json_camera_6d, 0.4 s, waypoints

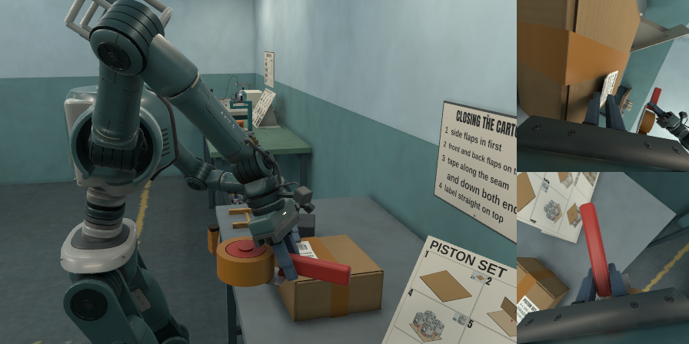R 66 180 827, 37 93 9, -43 25 -87, 22. L 104 192 1242, 19 69 -70, 10 -72 -69, 11. Base. Camera 667, -1 -96 -28
{"right": {"position": [0.066, 0.180, 0.827], "rotation": [0.825, -0.283, -0.490, -0.429, 0.253, -0.867], "gripper": 0.022}, "left": {"position": [0.104, 0.192, 1.242], "rotation": [0.977, -0.057, 0.207, 0.103, -0.720, -0.686], "gripper": 0.011}, "base": [0.000, 0.000, 0.000]}

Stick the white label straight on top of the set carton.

{"right": {"position": [0.065, 0.179, 0.827], "rotation": [0.828, -0.277, -0.488, -0.429, 0.250, -0.868], "gripper": 0.000}, "left": {"position": [0.099, 0.181, 1.259], "rotation": [0.976, -0.057, 0.210, 0.123, -0.649, -0.750], "gripper": 0.000}, "base": [0.000, 0.000, 0.000]}
